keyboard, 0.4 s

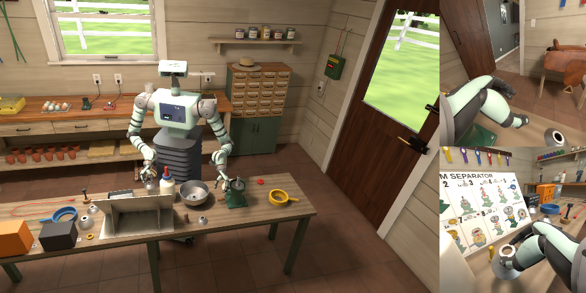R -419 1164 1327, 48 67 -56, -75 -1 -66, 16, tips 13 20 104, 13 58 105, 5 38 52. L 58 1072 1182, -36 76 -55, -84 0 54, 46, tips 13 -10 105, 17 -69 105, 3 -68 105. Base. Camera 1274, 3 54 84, 100 -5 0

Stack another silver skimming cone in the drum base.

R> x15 L> a57 f67 s50 e17 j1 x1
